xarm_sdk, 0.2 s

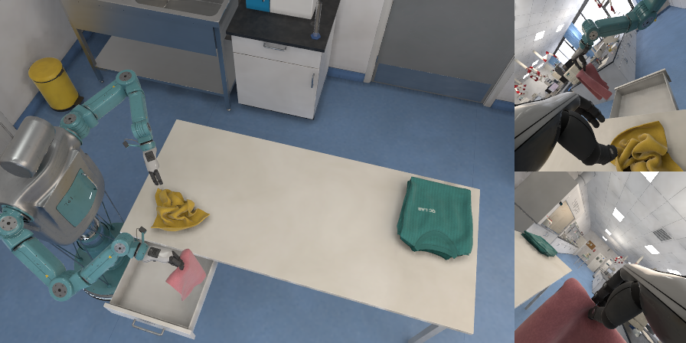R 686 -162 1142, 56 1 -83, 83 1 56, 4, tips 14 32 124, 21 49 125, 4 52 127. L 415 186 1083, 11 -13 -99, -64 75 -17, 45, tips 15 -17 124, 21 -77 125, 4 -77 125. Base. Camera 1165 -572 2678, -18 49 -85, 95 30 -3
right.set_servo_cartesian([685.6, -161.7, 1141.5, 145.9, 0.0, 90.7])
right.set_gripper_position(32)
right.move_thumb(14.1, 31.8, 124.3)
right.move_index(21.4, 48.6, 125.1)
right.move_middle(4.1, 52.1, 127.2)
left.set_servo_cartesian([415.3, 186.3, 1082.5, -170.1, 0.0, -139.7])
left.set_gripper_position(398)
left.move_thumb(14.8, -16.9, 124.2)
left.move_index(21.2, -77.0, 125.2)
left.move_middle(4.2, -76.7, 125.3)
base.move(0.0, 0.0, 0.0)

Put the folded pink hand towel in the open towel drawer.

right.set_servo_cartesian([705.7, -170.4, 1131.9, 143.9, -0.1, 90.7])
right.set_gripper_position(0)
right.move_thumb(19.6, 68.0, 108.0)
right.move_index(17.9, 25.1, 111.9)
right.move_middle(5.2, 35.9, 118.0)
left.set_servo_cartesian([415.3, 186.3, 1082.5, -170.1, -0.1, -139.7])
left.set_gripper_position(399)
left.move_thumb(14.9, -16.9, 124.2)
left.move_index(21.2, -76.7, 125.1)
base.move(0.0, 0.2, 0.0)
